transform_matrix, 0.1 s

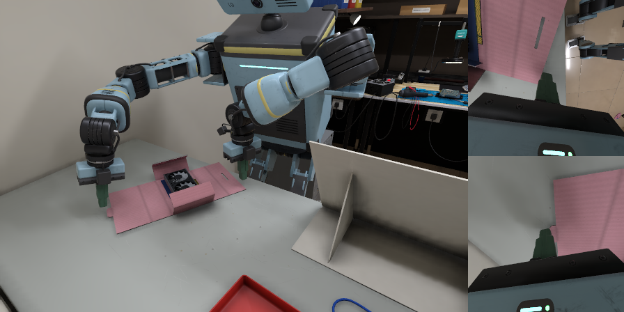R 651 -258 36, 19 -8 -98, -89 42 -21, 0. L 343 24 33, 0 0 -100, -90 44 0, 0. Base. Camera 974 383 497, -75 -46 -48, -51 86 -4
right matrix: -0.424 -0.886 0.188 0.651 -0.905 0.416 -0.084 -0.258 -0.004 -0.206 -0.979 0.036; gripper: 0.000
left matrix: -0.436 -0.900 -0.003 0.343 -0.900 0.436 -0.005 0.024 0.006 0.001 -1.000 0.033; gripper: 0.000
base: 0.000 0.000 0.000

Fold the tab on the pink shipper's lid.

right matrix: -0.503 -0.838 0.212 0.673 -0.864 0.491 -0.109 -0.251 -0.013 -0.238 -0.971 0.029
left matrix: -0.520 -0.854 -0.003 0.327 -0.854 0.520 -0.005 0.020 0.006 0.000 -1.000 0.026
